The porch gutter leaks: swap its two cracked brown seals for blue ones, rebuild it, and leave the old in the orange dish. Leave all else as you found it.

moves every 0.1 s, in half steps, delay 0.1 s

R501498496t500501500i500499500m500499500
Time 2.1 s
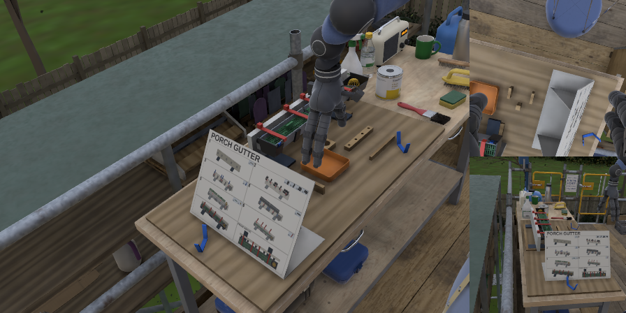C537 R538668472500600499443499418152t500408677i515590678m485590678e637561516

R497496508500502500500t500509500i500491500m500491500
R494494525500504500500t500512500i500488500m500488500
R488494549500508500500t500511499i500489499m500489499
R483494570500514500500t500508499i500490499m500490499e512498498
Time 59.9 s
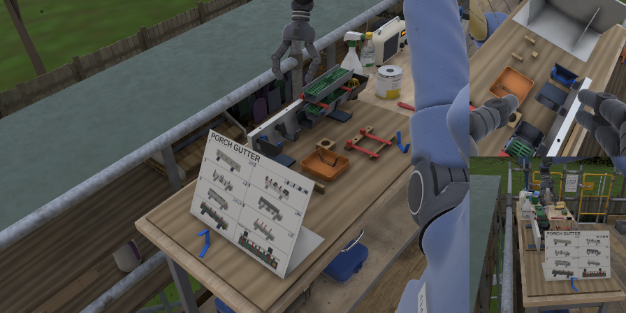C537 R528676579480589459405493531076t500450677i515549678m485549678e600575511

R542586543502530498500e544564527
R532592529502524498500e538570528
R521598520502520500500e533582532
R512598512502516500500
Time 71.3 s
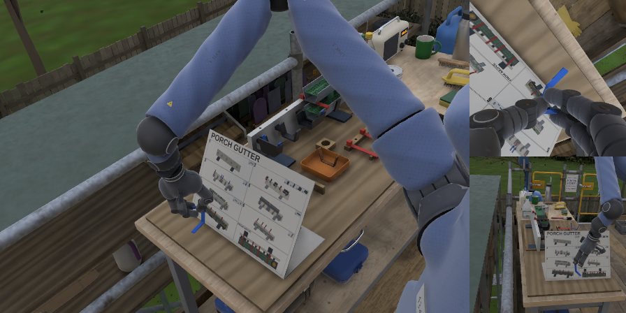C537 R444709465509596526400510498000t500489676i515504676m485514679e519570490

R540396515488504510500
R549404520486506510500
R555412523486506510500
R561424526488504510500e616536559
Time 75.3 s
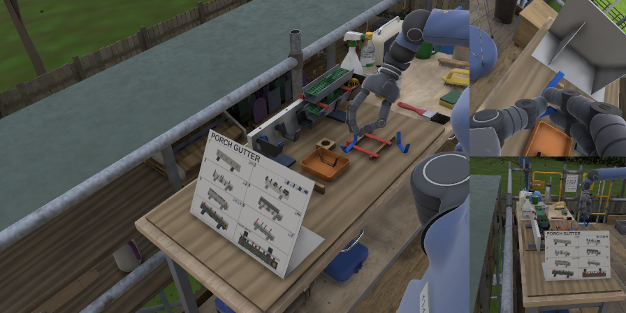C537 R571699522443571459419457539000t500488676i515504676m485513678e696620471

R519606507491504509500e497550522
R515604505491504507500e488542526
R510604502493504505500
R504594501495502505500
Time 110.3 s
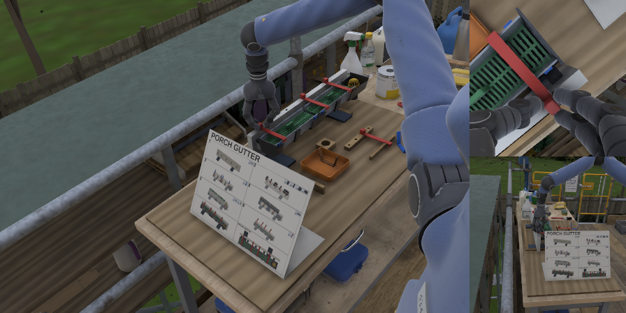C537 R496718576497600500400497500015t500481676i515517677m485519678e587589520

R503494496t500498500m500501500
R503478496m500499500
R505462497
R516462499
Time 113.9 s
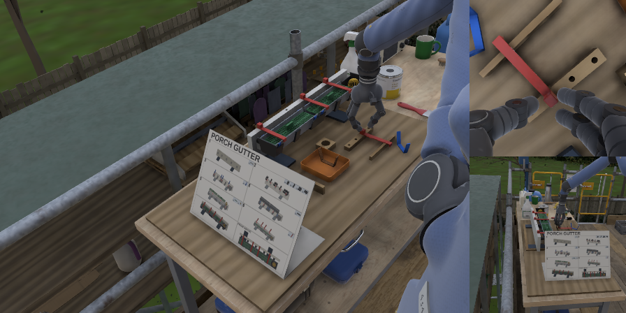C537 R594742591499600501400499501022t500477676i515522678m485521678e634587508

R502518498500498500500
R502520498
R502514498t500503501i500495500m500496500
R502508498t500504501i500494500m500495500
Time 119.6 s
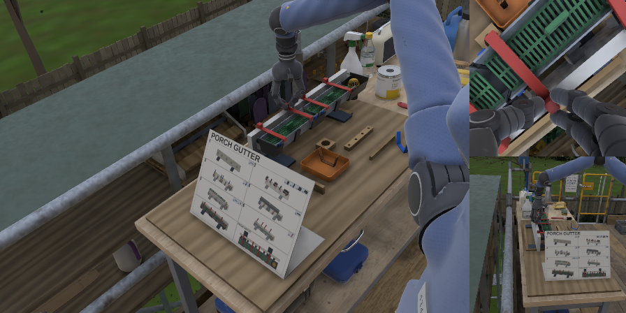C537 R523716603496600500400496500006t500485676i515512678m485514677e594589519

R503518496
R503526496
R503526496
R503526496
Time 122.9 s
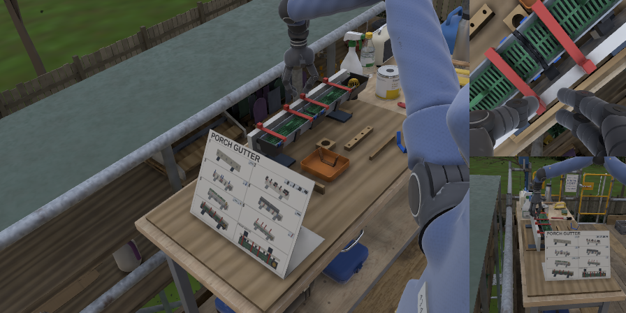C537 R537711618499600500400499501022t500477677i515521678m485522678e591588519

R512506504
R504500499
hold
hold
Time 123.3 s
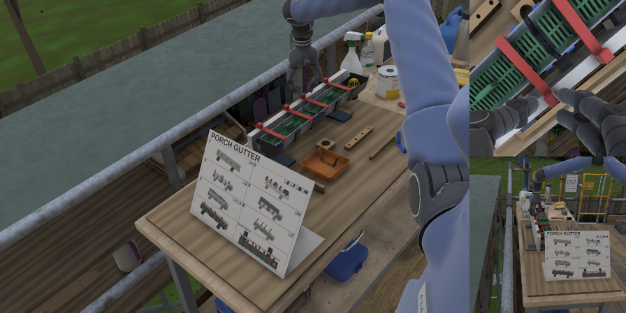C537 R541712620500600501400500500022t500477677i515521678m485522678e591589520

R500508498
R500518498
R501520496
R501516496t500505500i500495500m500496500
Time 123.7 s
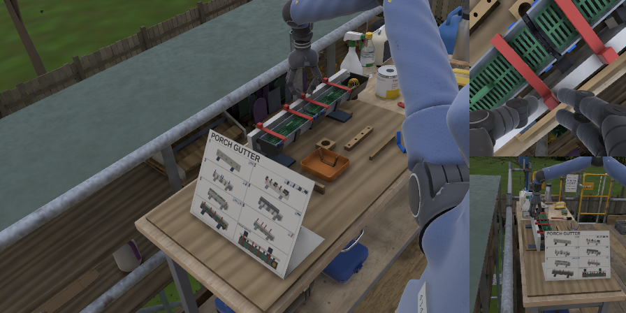C537 R541716621500600501400500500022t500477677i515521678m485522678e590591521

R501510496t500506500
R503504496t500506500i500494500m500496500
R503500496t500506500i500494500m500495500
Rt500501500i500494500
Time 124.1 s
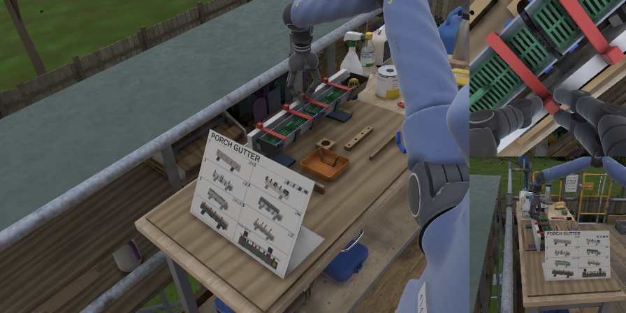C537 R541718621500600501400500500012t500482677i515516678m485518678e591593522

Ri500494500m500501500
Rt500508497i500495498m500495498
Rt500522490i500486493m500485494
Rt500528486i500482491m500480492
R501492496i500482491
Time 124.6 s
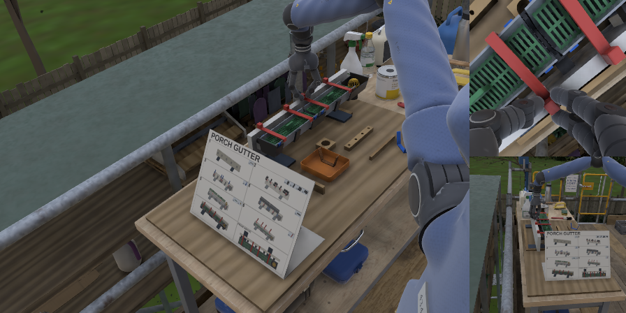C537 R541718621500600501400500501007t500485677i515512678m485516678e591593522

R501488496
R501482496t500527486i500480490m500480491
R501474496t500530484i500478489m500477490
R501472496t500529484
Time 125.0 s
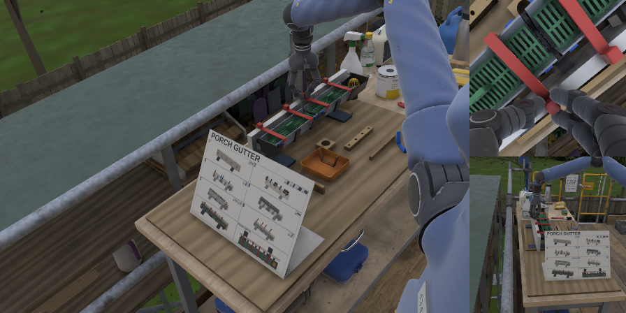C537 R540717621499600501400499500006t500486676i515512678m485516678e591592521

R503480496t500525488i500482492m500481492
R502488498
hold
hold
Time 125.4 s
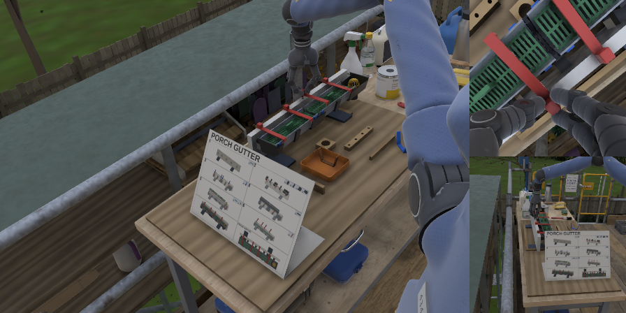C537 R540713621500600501400500500006t500486676i515512678m485516678e591590521

hold
R510490485
R523484471
R542484450e528464480
R558490430e538446468
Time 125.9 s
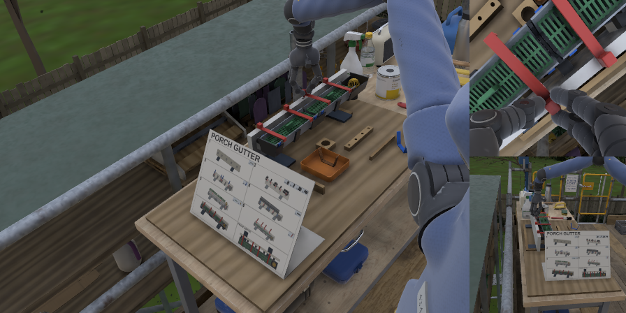C537 R543712618500600501400500500006t500486676i515512678m485516678e594588519

R568492418498502502500t500526486i500480490m500479491e556454466
R568496416t500531483i500476488m500475489
R570500418t500534480i500474486m500473487
R570504418498500502500
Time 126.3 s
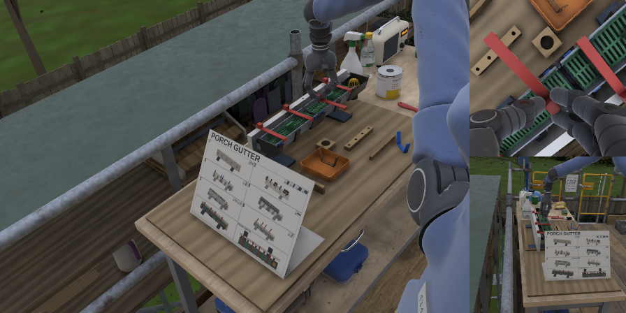C537 R554711604499600501400499501006t500486676i515512678m485516678e609575510

R568516418
R565532421498500502500
R556554432
R548574443498502502500
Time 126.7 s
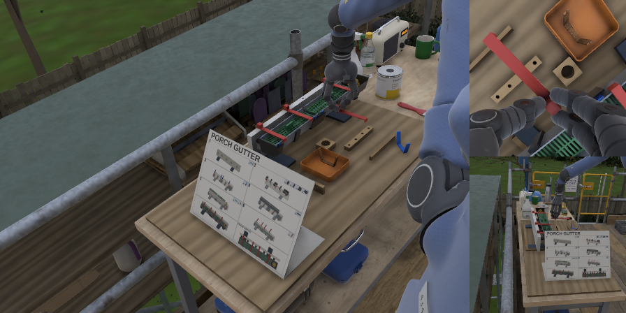C537 R570716585497600500400497502005t500486676i515512678m485516678e625570501

R533588461t500529484i500477489m500476489
R520592475t500525487i500480491m500479491
R510578485t500528484i500478489m500476489
R505554493t500532482i500475488m500474488
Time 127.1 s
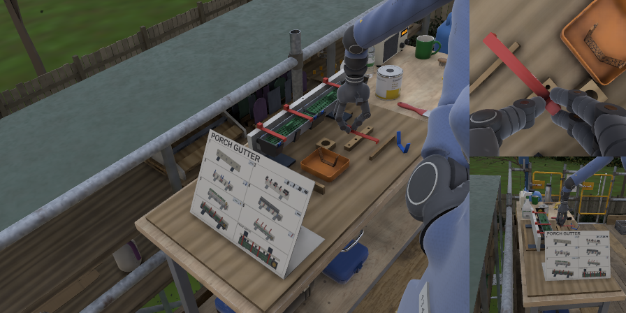C537 R577734576496600499400496503005t500486676i515512678m485516678e632577503

R503524496t500533481i500474487m500473487
Rt500532482i500475487m500474487
R502496498t500527486i500479490m500478490
Rt500523488i500482491m500480491
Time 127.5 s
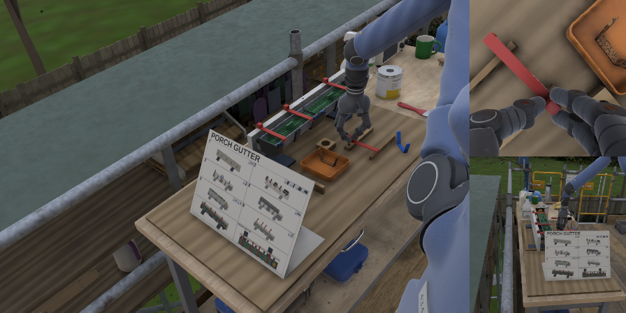C537 R578742576497600499400497503005t500486676i515512678m485516678e632581506

hold
Rt500524488
R500498498
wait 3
R502500498
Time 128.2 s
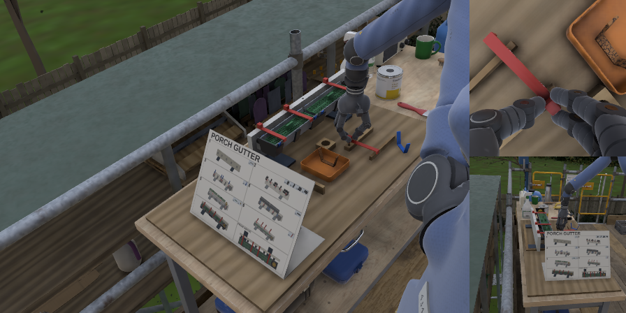C537 R578742576497600499400497503006t500486676i515512678m485516678e632582506

R500504498498502498500
R500508498
R500510498
R503512496
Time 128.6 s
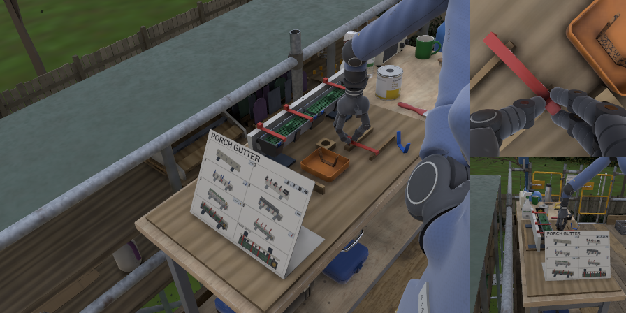C537 R578744576498600498400498504006t500486676i515512678m485516678e630583507

R503514496t500518492i500486494m500485494
R503512496t500506497i500495498m500495498
R500508498t500499500i500501500m500501500
R500502498t500498500i500502500m500502500
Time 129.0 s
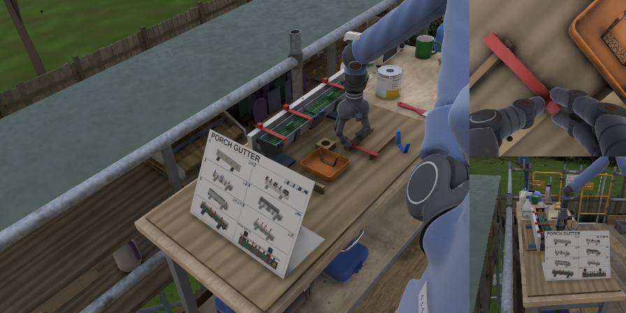C537 R578747576498600498400498504007t500485676i515513678m485517678e630585509

Rt500497500i500503500m500503500
Rt500497500i500504500m500504500
Rt500494500i500508500m500506500
Ri500506500m500504500
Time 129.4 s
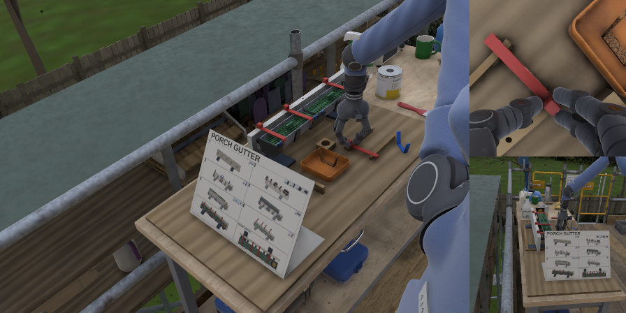C537 R578747576498600498400498504015t500481677i515517678m485520678e630585509

Rm500501500
R501494496m500499500
R502480498
R502462498
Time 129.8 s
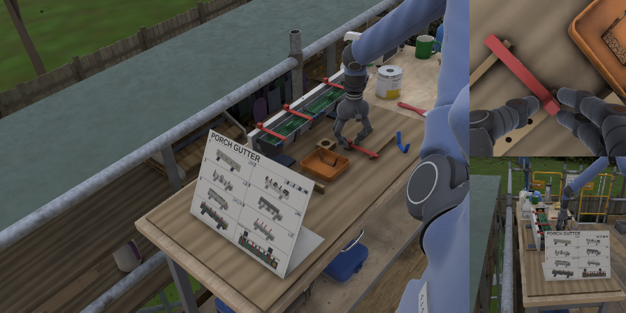C537 R578747576498600498400498503023t500477677i515522678m485522678e630585509

R502436502e492474487
R501416508
R499404520
R497404534500498500500
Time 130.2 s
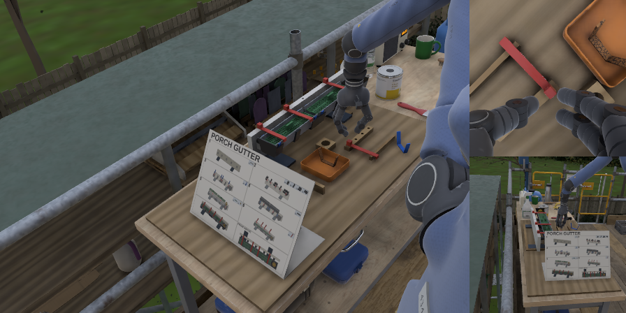C537 R577733577498600499400498503022t500477677i515522678m485522678e630578504

R494414552
R491426569
R489442581502500498500
R488458589
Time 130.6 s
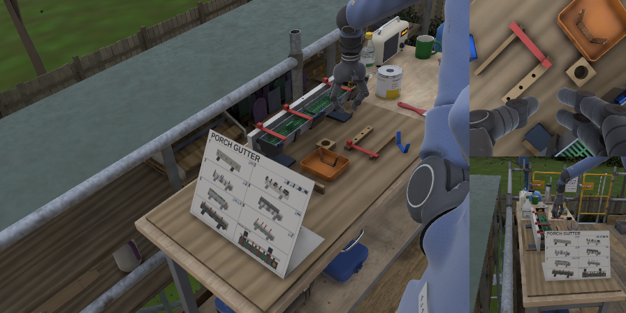C537 R576715590498600499400498502022t500477677i515522678m485522678e626571502

R487472595
R486484599
R488492601502498498500
R488496597e412562555
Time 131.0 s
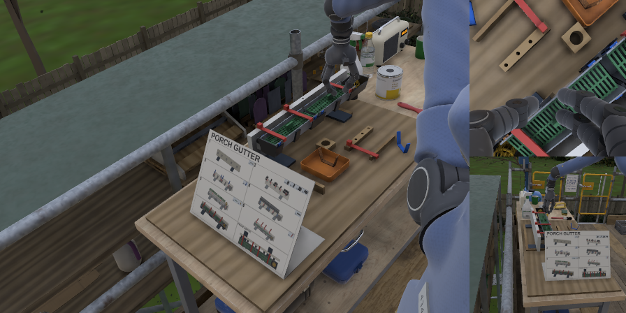C537 R573710609499600499400499502022t500477677i515522678m485522678e613577509

R488498589e421570552
R490498577e431578550
R493498568
R493498558
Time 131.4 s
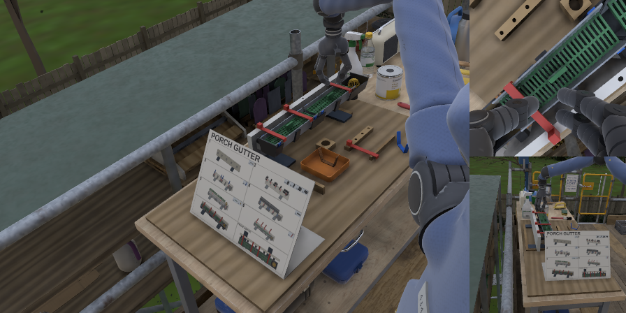C537 R570710629500600499400500501022t500477677i515522678m485522678e597588519

R494498552
R492498547
R496504540
R497508532
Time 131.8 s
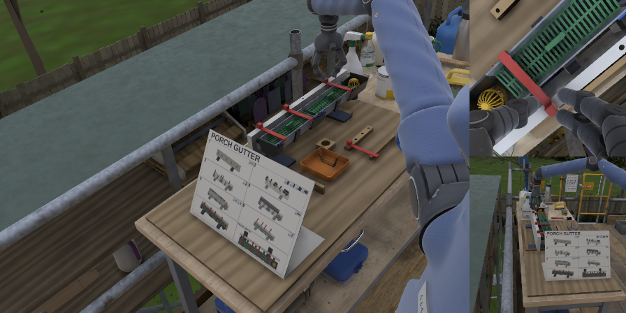C537 R568711643500600499400500501022t500477677i515522678m485522678e586599525

R499506520504498501500
hold
R501496496502500500500
hold
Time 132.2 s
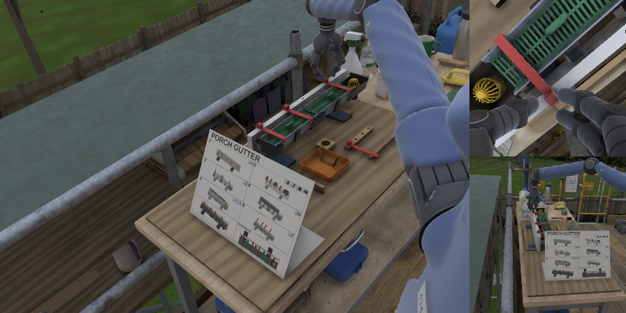C537 R568713647500600500400500500022t500477677i515522678m485522678e581605527

hold
hold
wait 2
R501496492
hold
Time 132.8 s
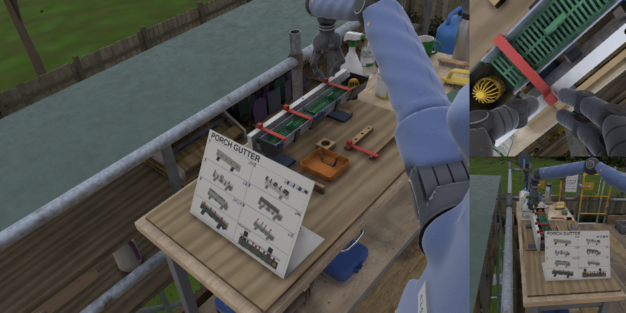C537 R567713647500600500400500501022t500477677i515522678m485522678e581605527

hold
hold
R501508494
R501518494
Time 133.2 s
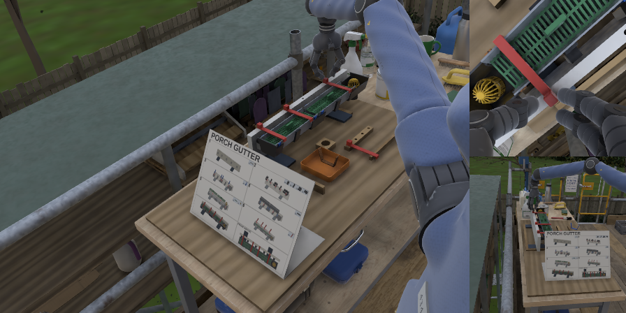C537 R567712647500600500400500501022t500477677i515522678m485522678e581605527

R501520494
R501516496t500504500i500496500m500497500
R501510494t500505500i500495500m500496500
R501504494t500505500i500495500m500496500
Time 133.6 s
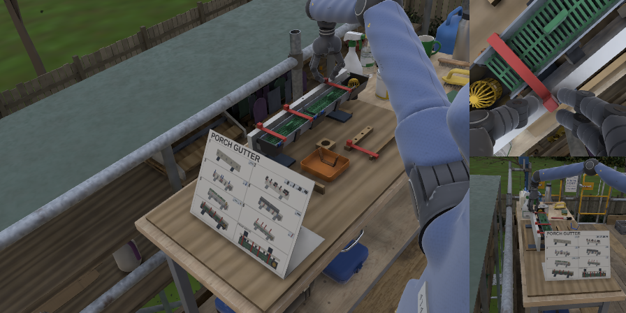C537 R567717647500600500400500501021t500478677i515521678m485522678e582607527

R501500494t500505500i500495500m500496500
Rt500500499i500495500m500496500
Rt500499500i500495500m500496500
Ri500495500m500495500
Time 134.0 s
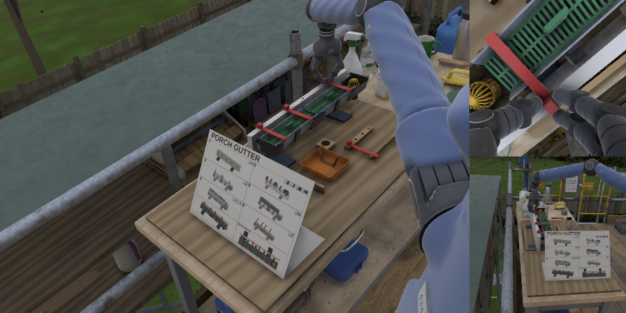C537 R567718647500600500400500501011t500482677i515515678m485517678e582608528

Ri500498500m500501500
R503496494t500513495i500491496m500492497
R505494497t500526487i500482491m500482491
R505488497t500534481i500474486m500473487
R503482496t500529484i500477488m500477489
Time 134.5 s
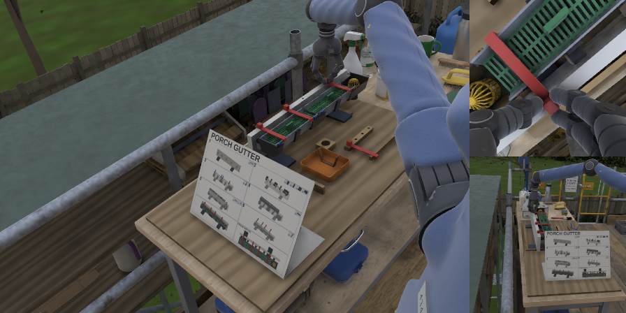C537 R567718647500600500400500501007t500484676i515511678m485514677e582608528

R503474496t500531482i500474486m500475487
R501466496
R501474494t500530483
Ri500475487m500475488
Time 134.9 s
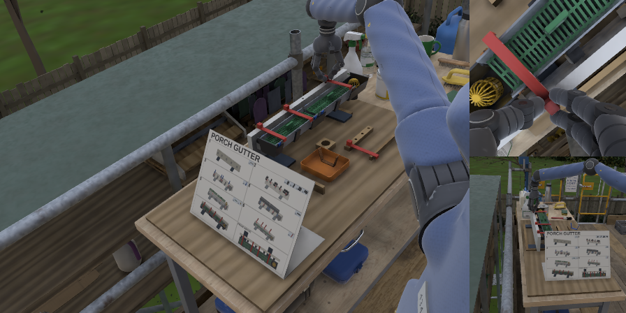C537 R568716647500600500400500501005t500485675i515511677m485514677e582606527

hold
hold
hold
hold
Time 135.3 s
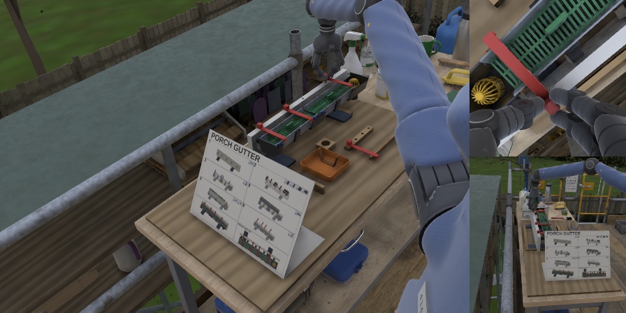C537 R568714647500600500400500501005t500485675i515511677m485514677e582606527

hold
R507488481
R513484468
R519484456e526472490
R522492451e527466486
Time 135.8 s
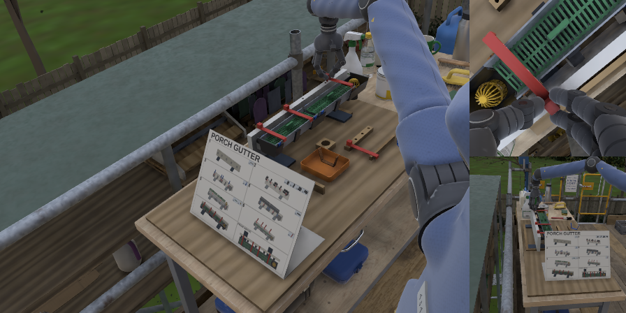C537 R569712644500600501400500501005t500485675i515511677m485514677e585602526

R525492447e525466484
R527494444e525464482
R536496425e535448471
R546496404498500502500e552442464
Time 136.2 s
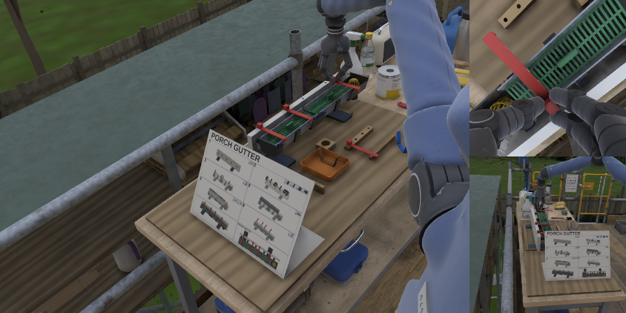C537 R573712634500600501400500501005t500485675i515511677m485514677e595588519

R551498395e565450460
R551502397e567464464
R548518400498502502500e562476469
R544534406
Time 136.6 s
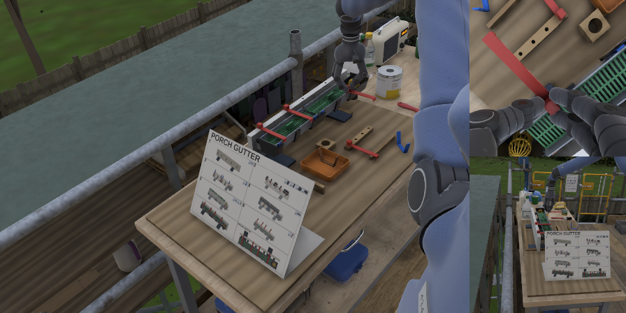C537 R582712615499600501400499501005t500485675i515511677m485514677e610573508

R538556417
R531576432498500502500
R524592453
R517592470
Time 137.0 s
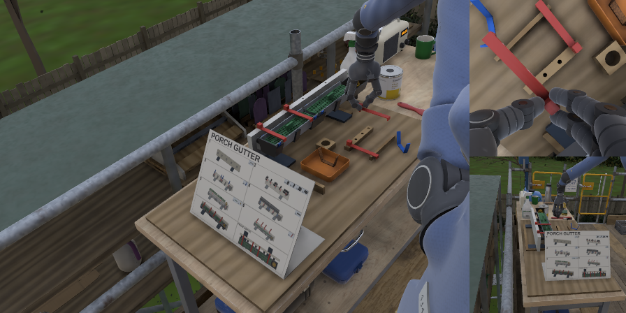C537 R591722597498600500400498502005t500485675i515511677m485514677e622571503

R508576485
R503550492500502500500
R501522494
hold
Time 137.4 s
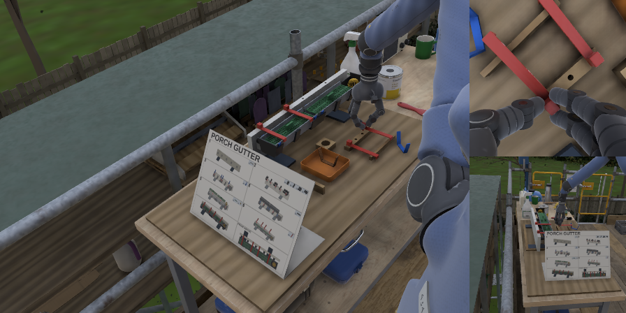C537 R594740592497600499400497502005t500485675i515511677m485514677e625580508

R502496498
hold
hold
hold
R502496498
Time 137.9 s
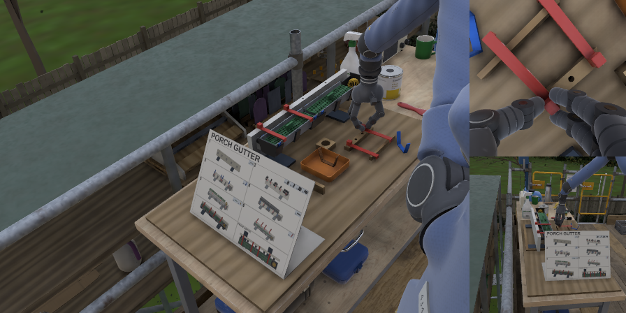C537 R594742591497600500400497503005t500485675i515511677m485514677e625580508

R502496500
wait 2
R502498498
R502500498
R501504496
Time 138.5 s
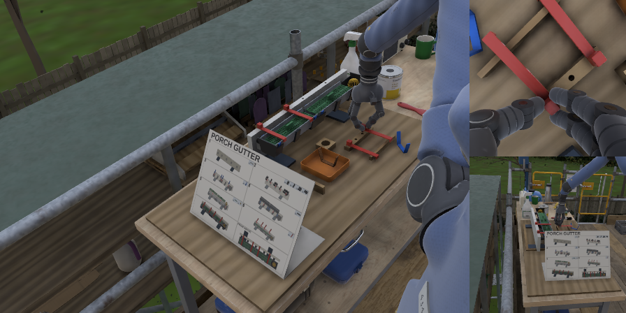C537 R594742592497600500400497503005t500485675i515511677m485514677e625581508

R501508496
R500510498
R500512498i500474486
R501514496t500523488i500480490m500480491
